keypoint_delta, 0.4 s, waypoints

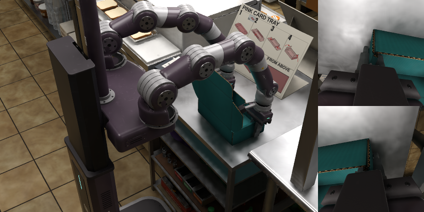R 337 1270 1336, -14 99 -7, 50 1 -87, 13. L 218 1257 1544, -15 99 -8, 49 0 -87, 14. Base. Camera 1287, -3 64 77, 100 4 0

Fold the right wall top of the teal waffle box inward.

R500505500500499494491499509 L499509501500499501504500493 B500500500
